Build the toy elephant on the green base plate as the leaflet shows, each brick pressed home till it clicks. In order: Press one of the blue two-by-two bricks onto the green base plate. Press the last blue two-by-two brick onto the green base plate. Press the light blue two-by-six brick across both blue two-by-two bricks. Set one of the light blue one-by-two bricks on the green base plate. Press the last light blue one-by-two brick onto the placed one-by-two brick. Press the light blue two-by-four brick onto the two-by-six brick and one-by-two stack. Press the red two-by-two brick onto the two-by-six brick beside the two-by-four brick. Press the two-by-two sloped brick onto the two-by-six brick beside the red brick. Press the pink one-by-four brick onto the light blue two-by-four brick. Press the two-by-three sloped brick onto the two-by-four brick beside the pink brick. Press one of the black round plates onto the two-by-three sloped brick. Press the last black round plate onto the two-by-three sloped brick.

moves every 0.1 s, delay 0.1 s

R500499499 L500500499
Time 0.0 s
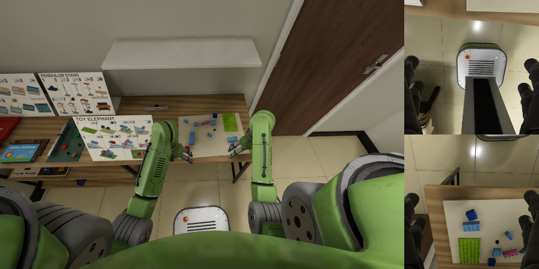C559 R551670330500600500400500491126t518426647i518574647m482574647r482426647e546627256 L466670320500600500600500509126t518574647i518426647m482426647r482574647e448623246

B501497499
B505490496
B510480492
B515470488
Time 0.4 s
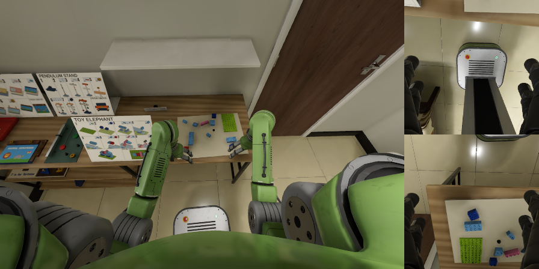C559 R552669331501600500400501491126t518426647i518574647m482574647r482426647e547627257 L466670320500600500600500509126t518574647i518426647m482426647r482574647e449623247

B519460485
B523453482
B526446479
B528442477
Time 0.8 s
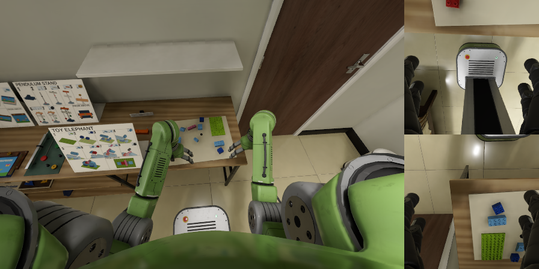C559 R551670330500600500400500491126t518426647i518574647m482574647r482426647e546627256 L466670320500600500600500509126t518574647i518426647m482426647r482574647e449623247

B529440477
B529439476
B528439476
L500499498 B527442477
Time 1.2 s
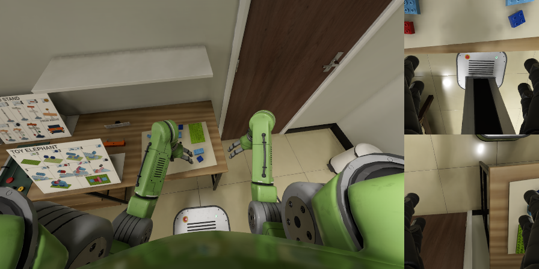C559 R551670330500600500400500491126t518426647i518574647m482574647r482426647e543627254 L466670319500600500600500509126t518574647i518426647m482426647r482574647e445623244

B526447479
B523453482
B520460485
B516468488
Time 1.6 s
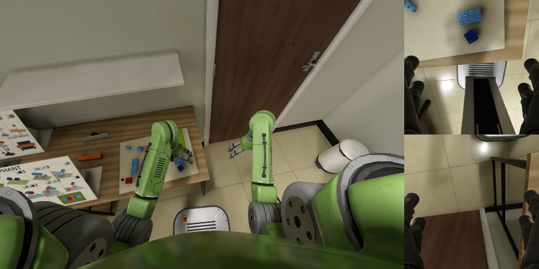C559 R550670330500600500400500491126t518426647i518574647m482574647r482426647e542627254 L465670319499600500600501509126t518574647i518426647m482426647r482574647e444623244

B511478491
B505489495
hold
hold
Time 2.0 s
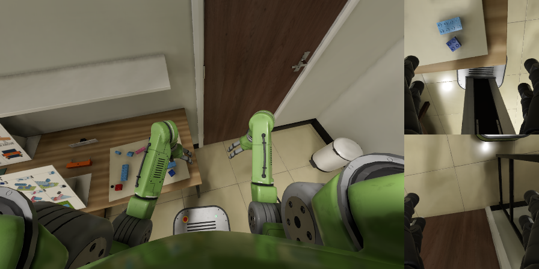C559 R550670329500600500400500491126t518426647i518574647m482574647r482426647e544627255 L464670319500600500600500509126t518574647i518426647m482426647r482574647e446623245

hold
hold
hold
hold
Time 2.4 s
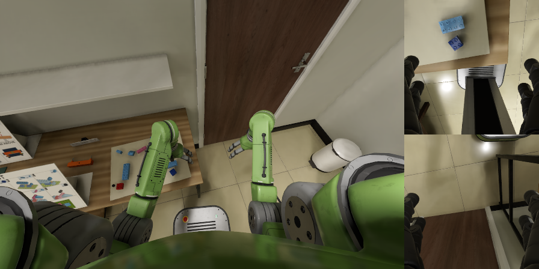C559 R551670330500600500400500491126t518426647i518574647m482574647r482426647e547627257 L466670320500600500600500509126t518574647i518426647m482426647r482574647e449623247

hold
hold
hold
hold
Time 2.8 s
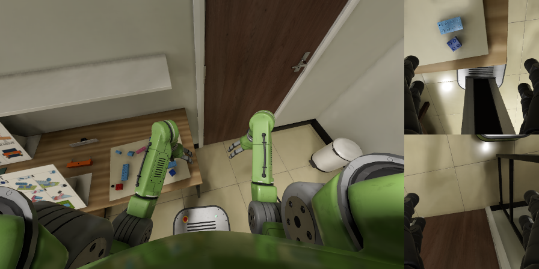C559 R551670330500600500400500491126t518426647i518574647m482574647r482426647e545627256 L465670319500600500600500509126t518574647i518426647m482426647r482574647e448623246

hold
R500504500e500504500 L500504500e500504500
R501511500e500511500 L500511500e500511500
R500518499e500518500 L500518499e500518500
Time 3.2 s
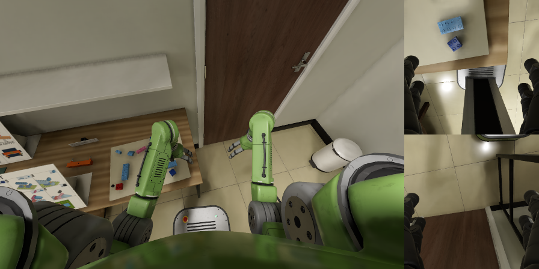C559 R551670330500600500400500491126t518426647i518574647m482574647r482426647e546627256 L466670320500600500600500509126t518574647i518426647m482426647r482574647e448623246

R500524499e500523499 L500524499e500523499
R500527499e500525499 L500527499e500525499
R500525499e500525500 L500525499e500525500
R499523499e500524500 L500522499e500523500
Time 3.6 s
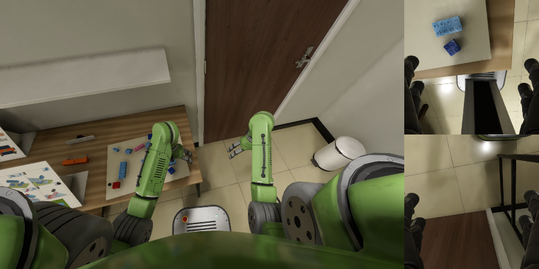C559 R551671330500600500400500491126t518426647i518574647m482574647r482426647e546626256 L466672320500600500600500509126t518574647i518426647m482426647r482574647e448622246

R499521499e500523500 L500521499e500522500
R500521498e500522500 L500522499e500522500
R500521498e500521500 L500521499e500522500
R500520499e500521500 L500520499e500521500
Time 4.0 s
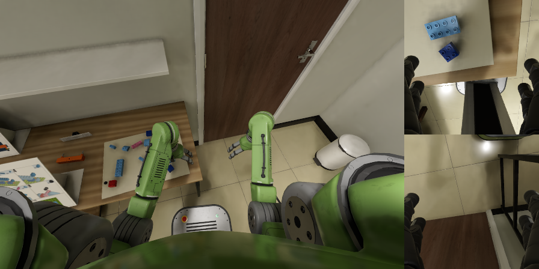C559 R551671330500600500400500491126t518426647i518574647m482574647r482426647e546628256 L466672320500600500600500509126t518574647i518426647m482426647r482574647e448624246

R500515499e500519501 L500515499e500519500
R500508499e500512501 L500509498e500513500
L500502499
R500500499
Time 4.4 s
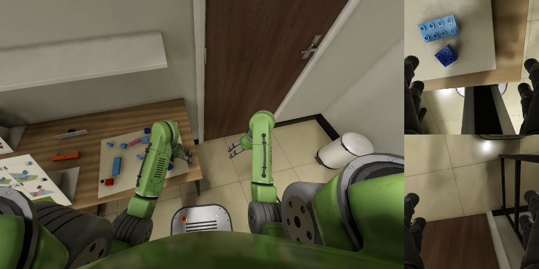C559 R551670330500600500400500491126t518426647i518574647m482574647r482426647e546627256 L466670319500600500600500509126t518574647i518426647m482426647r482574647e448623246

hold
hold
L498501499500498500500t500499500i500501500m500501500r500499500
L493505496500490500500t500494500i500506500m500506500r500494500
L487510494500480500500t500488500i500512500m500512500r500488500
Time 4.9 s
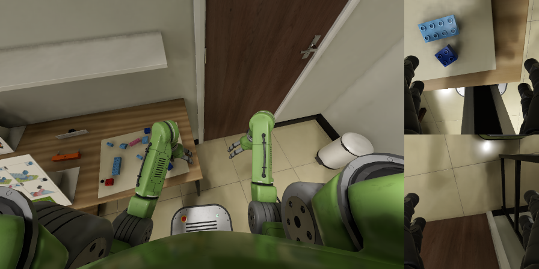C559 R551670330500600500400500491126t518426647i518574647m482574647r482426647e546628256 L465671319500600500599500510126t518574647i518426647m482426647r482574647e448624246

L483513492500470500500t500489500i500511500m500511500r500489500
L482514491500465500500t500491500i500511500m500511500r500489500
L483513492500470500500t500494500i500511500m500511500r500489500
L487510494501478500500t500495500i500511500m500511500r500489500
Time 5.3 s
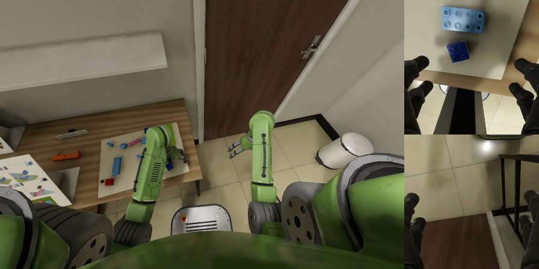C559 R551670330500600500400500491126t518426647i518574647m482574647r482426647e546628256 L459676317500600500588500548104t518560647i518440647m482440647r482560647e447627242

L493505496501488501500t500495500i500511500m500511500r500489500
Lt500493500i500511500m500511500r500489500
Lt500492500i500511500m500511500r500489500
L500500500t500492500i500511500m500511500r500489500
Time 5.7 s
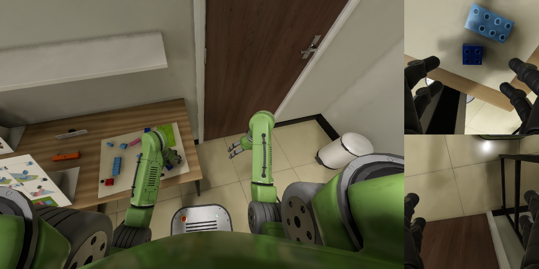C559 R551670330500600500400500491126t518426647i518574647m482574647r482426647e546628256 L456678315500600500576500565083t518553647i518454647m482454647r482546647e447629240

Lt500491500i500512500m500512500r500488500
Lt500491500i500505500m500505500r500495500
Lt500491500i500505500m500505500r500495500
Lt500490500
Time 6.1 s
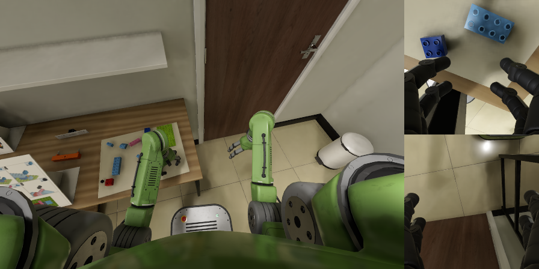C559 R551670330500600500400500491126t518426647i518574647m482574647r482426647e546628256 L456678315500600500576500565058t518540647i518466647m482466647r482534647e447629240

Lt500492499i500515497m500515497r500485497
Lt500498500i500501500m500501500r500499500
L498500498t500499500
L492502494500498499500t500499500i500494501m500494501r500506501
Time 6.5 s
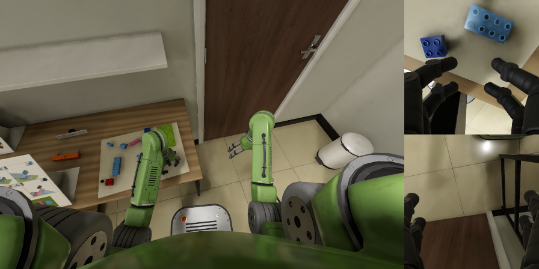C559 R551670330500600500400500491126t518426647i518574647m482574647r482426647e546628256 L456678315500600500576500565041t518532647i518475646m482475646r482525646e447629240

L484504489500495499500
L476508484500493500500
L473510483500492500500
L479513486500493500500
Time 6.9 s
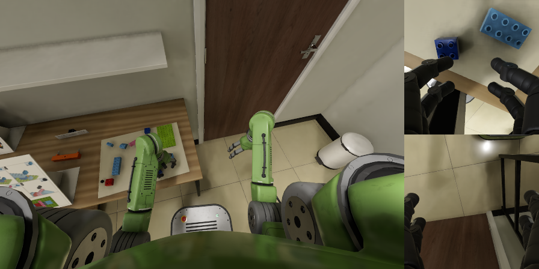C559 R551670330500600500400500491126t518426647i518574647m482574647r482426647e546628256 L449680311501600500572499569046t518531647i518469647m482469647r482531647e447630235

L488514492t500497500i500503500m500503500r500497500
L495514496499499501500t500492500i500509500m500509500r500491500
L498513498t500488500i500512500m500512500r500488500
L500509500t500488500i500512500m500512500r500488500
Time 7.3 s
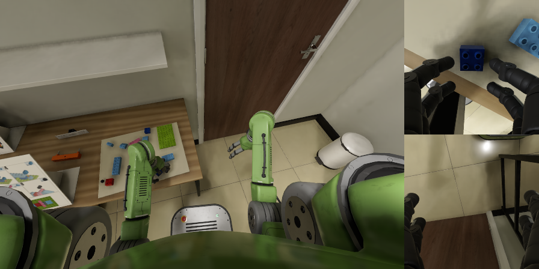C559 R551670330500600500400500491126t518426647i518574647m482574647r482426647e546628256 L443686308501600500567500574039t518528647i518472647m482472647r482528647e448631231

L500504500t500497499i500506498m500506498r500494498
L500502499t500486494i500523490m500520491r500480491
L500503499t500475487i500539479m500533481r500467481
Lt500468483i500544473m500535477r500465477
